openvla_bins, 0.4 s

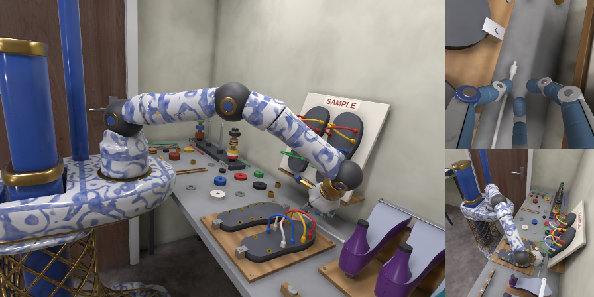R 295 197 809, -1 53 85, 92 -33 21, 21, tips 0 -19 147, 16 10 146, -16 9 147. Base. Camera 451, 9 -95 -29

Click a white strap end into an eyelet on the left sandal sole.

128 142 145 128 128 128 38 128 128 128 128 128 128 128 128 128 128 128 128
